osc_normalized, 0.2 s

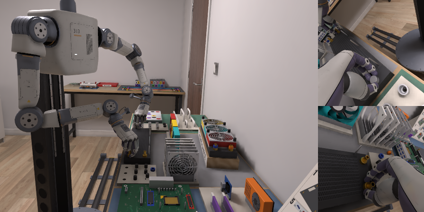R 393 -31 845, 0 0 -100, 98 -18 0, 11, tips 14 34 124, 24 60 125, 6 59 125, -10 43 56, -22 41 51. L 249 336 845, 0 0 -100, -9 100 0, 11, tips 15 -34 124, 25 -61 126, 6 -59 125, -10 -43 56, -22 -42 51. Base. Camera 888 -906 1299, -37 90 -22, 92 39 3

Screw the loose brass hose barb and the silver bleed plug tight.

[-0.003, 0.003, 0.000, 0.005, 0.001, 0.028, 1.00, -0.003, -0.029, 0.014, 0.001, 0.018, 0.011, 0.003, 0.016, 0.012, 0.000, 0.000, 0.000, 0.000, 0.000, 0.000, 0.001, 0.004, 0.000, 0.000, -0.006, 0.018, 1.00, -0.004, 0.033, 0.018, 0.001, -0.013, 0.008, 0.002, -0.014, 0.003, 0.000, 0.000, 0.000, 0.000, 0.000, 0.000, 0.000, 0.000, 0.000]
